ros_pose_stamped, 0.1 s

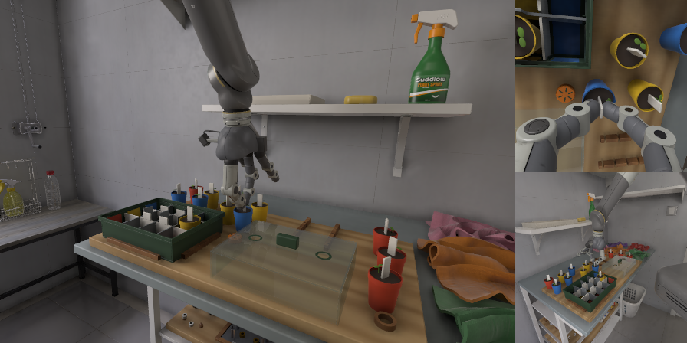R 546 277 112, 13 10 -99, 77 61 16, 0, tips 0 -13 176, 30 123 158, 0 10 178, -30 124 158. Base. Camera 326 -269 294, 42 89 -19, 91 -42 3
pose: {position: {x: 0.5455, y: 0.2765, z: 0.1121}, orientation: {x: 0.435, y: 0.897, z: 0.074, w: 0.036}}
gripper: {position: 0.0000}
thumb: {thumb_x: 0.0000, thumb_y: -0.0127, thumb_z: 0.1759}
index: {index_x: 0.0303, index_y: 0.1229, index_z: 0.1584}
middle: {middle_x: 0.0000, middle_y: 0.0096, middle_z: 0.1778}
ring: {ring_x: -0.0303, ring_y: 0.1238, ring_z: 0.1579}
base: {forward: 0.0000, left: 0.0000, turn_left: 0.000}

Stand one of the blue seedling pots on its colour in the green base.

pose: {position: {x: 0.5446, y: 0.2766, z: 0.1439}, orientation: {x: 0.435, y: 0.897, z: 0.074, w: 0.036}}
thumb: {thumb_x: 0.0000, thumb_y: -0.0027, thumb_z: 0.1713}
index: {index_x: 0.0303, index_y: 0.1149, index_z: 0.1644}
middle: {middle_x: 0.0000, middle_y: -0.0057, middle_z: 0.1706}
ring: {ring_x: -0.0303, ring_y: 0.1148, ring_z: 0.1649}
base: {forward: -0.0001, left: 0.0000, turn_left: 0.000}
